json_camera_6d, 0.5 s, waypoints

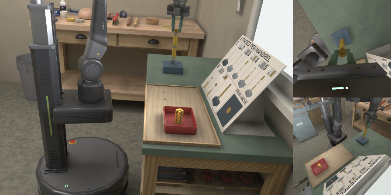R 156 -356 1368, -6 90 44, 94 20 -28, 27. Camera 1346, 6 -89 -44
{"arm": {"position": [0.156, -0.356, 1.368], "rotation": [0.343, -0.394, 0.853, 0.938, 0.201, -0.284], "gripper": 0.027}}

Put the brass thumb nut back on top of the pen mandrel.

{"arm": {"position": [0.156, -0.354, 1.369], "rotation": [0.724, -0.261, 0.639, 0.687, 0.357, -0.633], "gripper": 0.000}}
